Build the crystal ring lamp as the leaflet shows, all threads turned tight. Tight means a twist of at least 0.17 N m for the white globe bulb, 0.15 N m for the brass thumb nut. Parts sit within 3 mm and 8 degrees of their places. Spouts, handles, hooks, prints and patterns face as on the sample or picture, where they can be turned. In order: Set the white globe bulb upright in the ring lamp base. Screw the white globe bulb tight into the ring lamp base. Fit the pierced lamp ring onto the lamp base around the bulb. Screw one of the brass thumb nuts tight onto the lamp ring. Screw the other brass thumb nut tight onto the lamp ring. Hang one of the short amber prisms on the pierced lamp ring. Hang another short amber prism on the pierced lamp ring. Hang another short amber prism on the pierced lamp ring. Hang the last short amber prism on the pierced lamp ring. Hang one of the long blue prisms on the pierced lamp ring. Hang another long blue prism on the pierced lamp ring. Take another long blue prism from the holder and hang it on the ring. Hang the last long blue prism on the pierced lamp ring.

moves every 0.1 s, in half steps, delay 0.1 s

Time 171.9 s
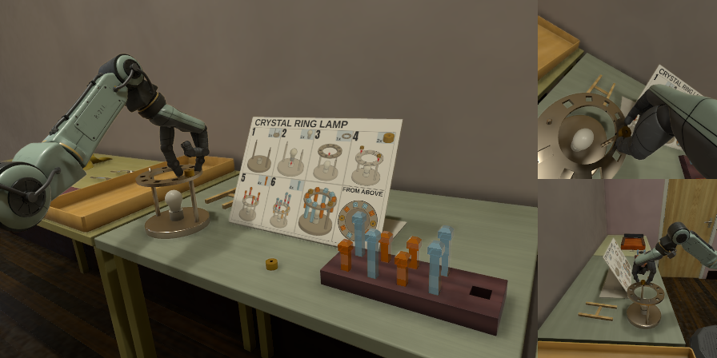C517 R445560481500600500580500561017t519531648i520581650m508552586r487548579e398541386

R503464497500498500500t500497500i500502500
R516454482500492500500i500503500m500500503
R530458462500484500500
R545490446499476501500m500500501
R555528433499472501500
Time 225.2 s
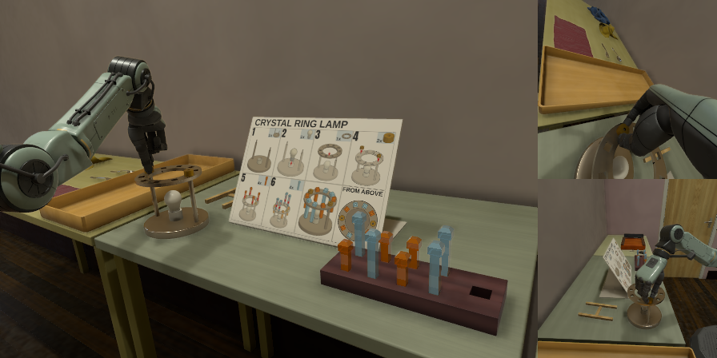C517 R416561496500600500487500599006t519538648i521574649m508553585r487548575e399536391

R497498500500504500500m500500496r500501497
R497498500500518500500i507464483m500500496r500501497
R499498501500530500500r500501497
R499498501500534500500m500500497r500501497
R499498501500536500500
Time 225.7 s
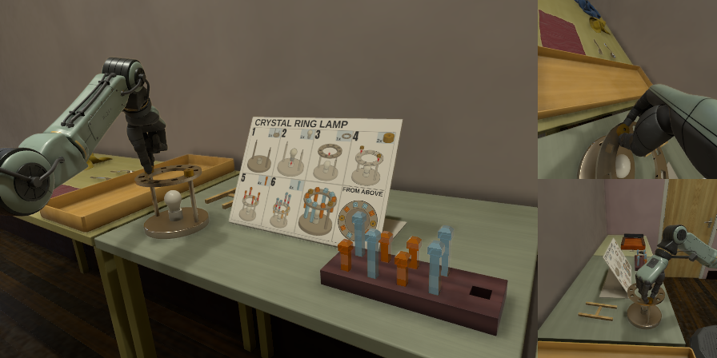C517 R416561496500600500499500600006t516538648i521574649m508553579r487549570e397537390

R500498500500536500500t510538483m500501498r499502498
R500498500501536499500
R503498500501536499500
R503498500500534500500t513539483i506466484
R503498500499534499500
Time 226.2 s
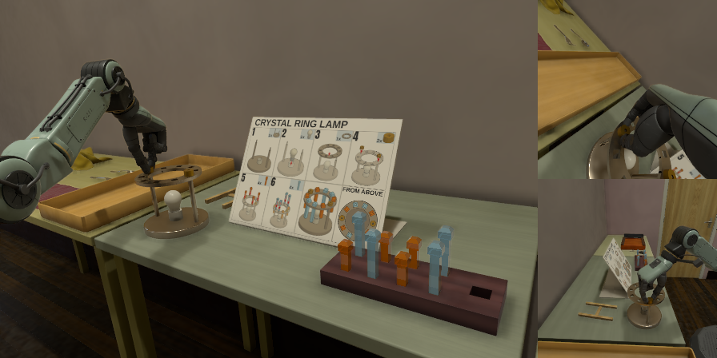C517 R415561496500600501532499595006t513538648i522573649m508554576r486551567e392539390

R501498499499536499500
R501498499500536500500t516539483
R501498499500530500500
R501498499499516499500
R501498499499506499500
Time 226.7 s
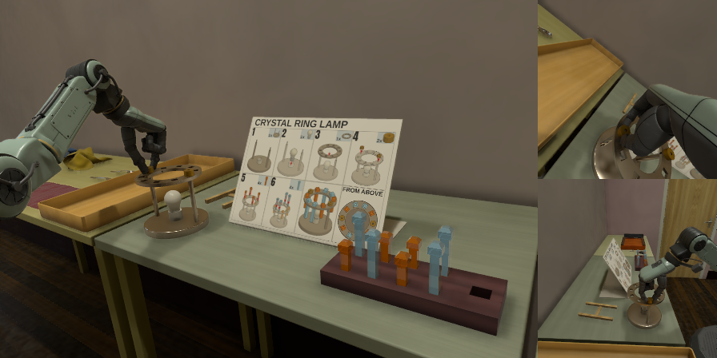C517 R415561496500600501560500580006t512539648i523573649m508554576r486551567e387538391

Rt518539482i505467484
hold
hold
Rt513527491i503477491
Rt503506499i500494499
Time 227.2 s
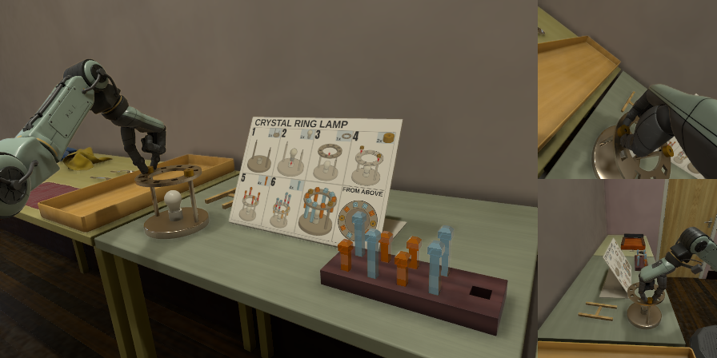C517 R416561496500600500562500578006t513538648i524573649m508554576r486551567e387538392

Rt499500500i499500500
Rt500499500i499501500
hold
Rt501500499i500500499
Rt500497499i499503499
R500500500t503494500i498506500m500499505r500498504
Rt505494501i497508501m500500507r500499506
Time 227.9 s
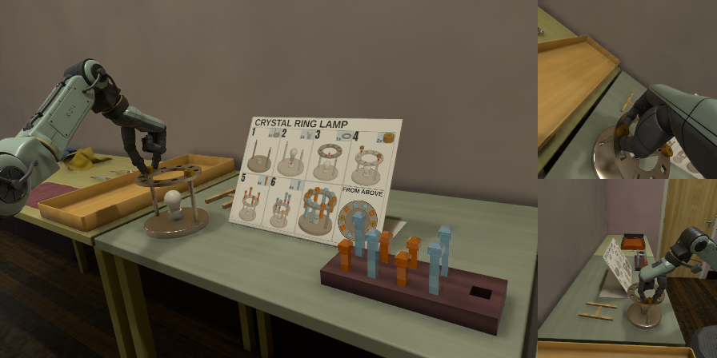C517 R416560496500600500562500578010t512536648i523576649m508554576r486551567e387538392

Rt505497501i498504501m500500507r500500508
Rt504500501m499500507r501499507
Ri500498500m500498505r501499505
Rm500499505r500498504
Rt501501500r500499502
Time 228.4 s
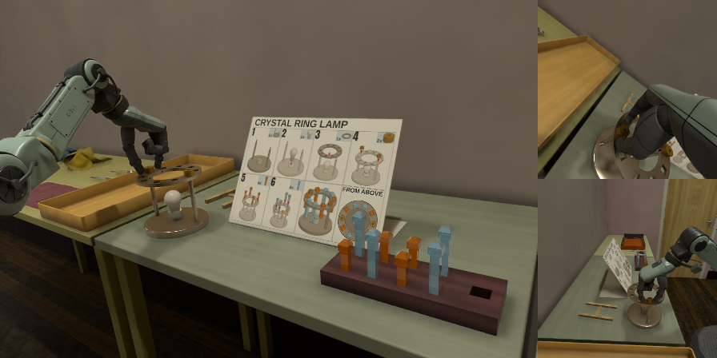C517 R416560496500600500562500578018t518530649i520583650m508553586r487550577e387538392

hold
R500494500
R500476500
R506458494t500502500i500498500
R524444482499500499500t501504499i501496499
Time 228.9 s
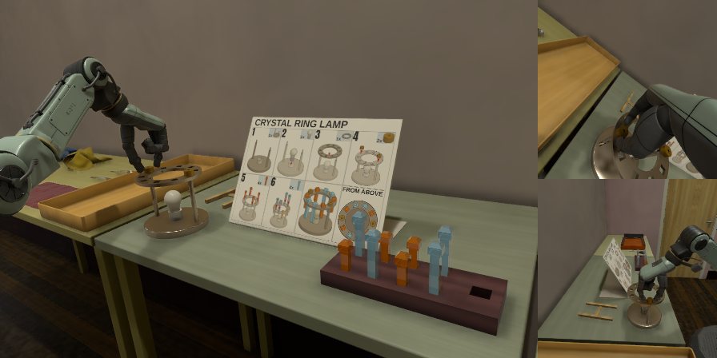C517 R416558496500600500562500578016t519531649i520581650m508552589r487548579e387537393

R547448468496500496500t501500500i499500500
R567474455493500493500t500502500i500498500
R579502446493498493500t501510498i501491498m500500498r500500498
R585514444493498493500t500499500i500501500m500500499r500500499
R585514444492500491500t500497501i500502501m500500501r500500501
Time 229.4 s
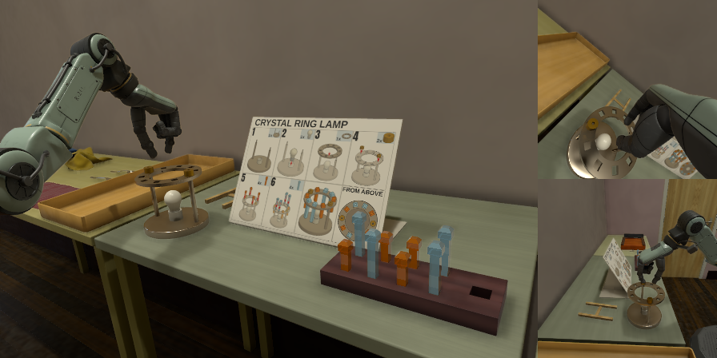C517 R428549488504600497562500578013t520534648i520579650m508552589r487548579e394537391

R582512444493500490500t499494501
R582514444493500490500
R585514444492500491500
R585514444493498493500
R583512445495498491500
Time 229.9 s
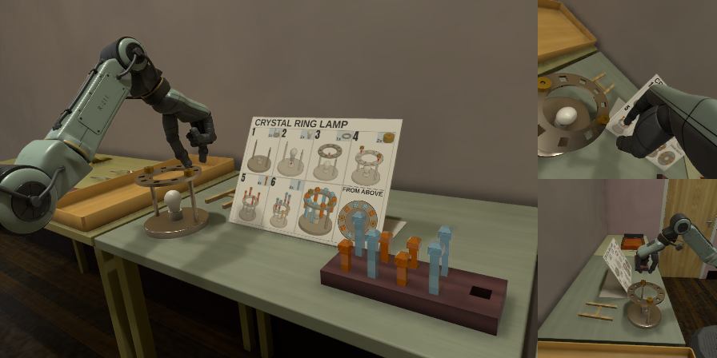C517 R454553470513599490561500579014t519533648i521579650m508552590r487548580e402542383

R582512444493500490500
R582514444492500491500
R583514445493500490500
R583514445493500490500
R582514444495500491500
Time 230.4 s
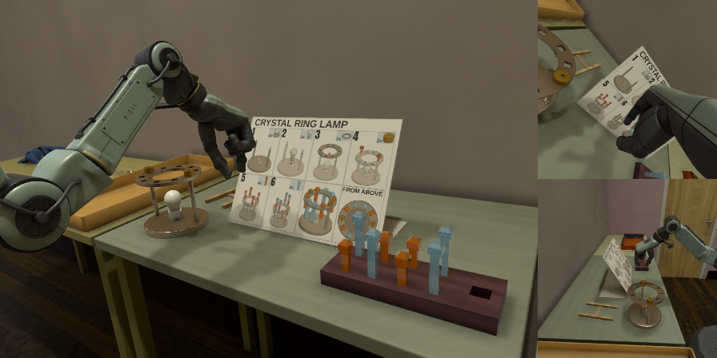C517 R478557454521596484561500580014t519533648i521579650m508552590r487548580e410544375

R582514444495500491500
R582512444493498490500
R583512442493498490500
R583514442495500491500
R582514444495500491500
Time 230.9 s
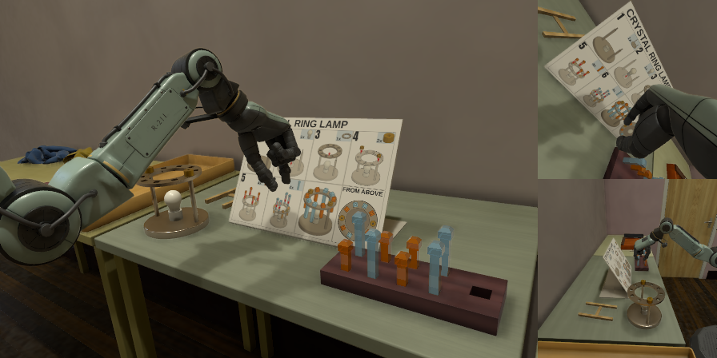C517 R502560438529593478560500580014t519533648i521579650m508552590r487548580e418545368

R582514444493500490500
R583512445493500490500
R583512445493500490500
R585512444493498490500
R582516444495498491500
